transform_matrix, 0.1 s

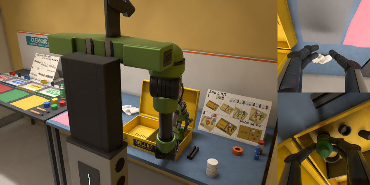R 536 -118 907, 0 0 -100, -95 31 0, 32, tips 0 -25 144, 12 22 146, -12 26 146. L 480 445 1042, 18 0 -98, 0 100 0, 26, tips 0 22 146, 12 -21 147, -12 -21 147. Base. Camera -759 -637 1736, 78 51 -38, 54 -84 -1
right matrix: -0.305 -0.952 -0.001 0.536 -0.952 0.305 0.003 -0.118 -0.003 0.002 -1.000 0.907; gripper: 0.032; thumb: 0.000 -0.025 0.144; index: 0.012 0.022 0.146; middle: -0.012 0.026 0.146
left matrix: -0.984 -0.003 0.177 0.480 -0.003 1.000 0.002 0.445 -0.177 0.001 -0.984 1.042; gripper: 0.026; thumb: 0.000 0.022 0.146; index: 0.012 -0.021 0.147; middle: -0.012 -0.021 0.147
base: 0.000 0.000 0.000

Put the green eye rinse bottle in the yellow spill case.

right matrix: -0.305 -0.952 0.000 0.536 -0.952 0.305 0.003 -0.118 -0.003 0.000 -1.000 0.899; gripper: 0.017; thumb: 0.000 -0.005 0.138; index: 0.012 0.007 0.141; middle: -0.012 0.008 0.141
left matrix: -0.984 -0.003 0.177 0.480 -0.003 1.000 0.003 0.445 -0.177 0.002 -0.984 1.042; gripper: 0.027
